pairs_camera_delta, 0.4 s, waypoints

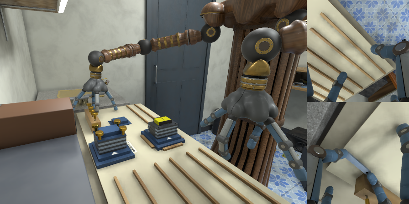R -334 40 990, -11 96 26, 42 29 -86, 75, tips 0 -46 178, 119 0 176, 0 49 179, -117 0 176. L 249 135 501, -2 95 31, 87 -13 47, 88, tips 0 54 179, 146 0 158, 0 -54 179, -146 0 157. Camera 391, 2 -95 -31

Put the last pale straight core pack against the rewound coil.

R: position x=+5 y=-37 z=-15 rotation rx=+0.1 ry=-1.4 rz=-0.5 grip=-15 thumb thumb_x=+0 thumb_y=+12 thumb_z=-4 index index_x=-3 index_y=+0 index_z=+1 middle middle_x=+0 middle_y=-19 middle_z=-7 ring ring_x=+2 ring_y=+0 ring_z=+1 | L: position x=+0 y=+0 z=+0 grip=-1 thumb thumb_x=+0 thumb_y=+1 thumb_z=+0 index index_x=+1 index_y=+0 index_z=+0 middle middle_x=+0 middle_y=+0 middle_z=+0 ring ring_x=+0 ring_y=+0 ring_z=+1
